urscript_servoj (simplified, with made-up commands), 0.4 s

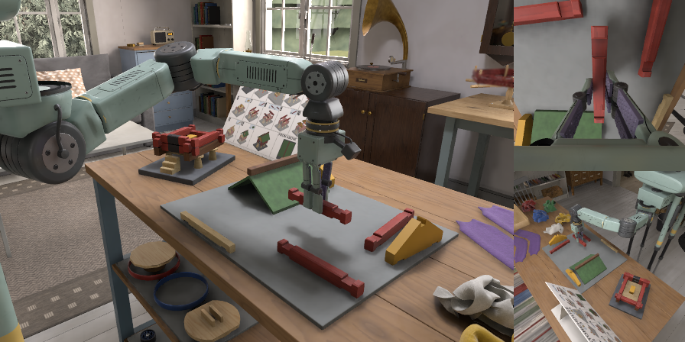R joints -23 107 89 99 74 88 12, 678 -238 892, 1 0 -100, -100 -4 -1, 19. Torso joints 618. Base. Camera 112 -749 1253, 58 73 -37, 78 -62 0
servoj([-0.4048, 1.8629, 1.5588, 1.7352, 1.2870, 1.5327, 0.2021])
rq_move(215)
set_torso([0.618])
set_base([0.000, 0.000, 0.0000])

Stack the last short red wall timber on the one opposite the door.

servoj([-0.6275, 1.9004, 1.4749, 1.7857, 1.2310, 1.5895, 0.2943])
rq_move(235)
